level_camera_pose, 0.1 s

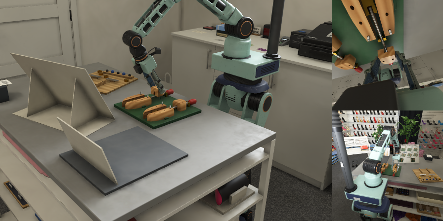R -40 567 1563, 36 88 32, -64 -2 77, 55. Base. Camera 638, 0 40 92, 100 -1 0
R490642641536588532436498577055 B500500500

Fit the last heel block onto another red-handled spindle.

R490643641535588532436498577046
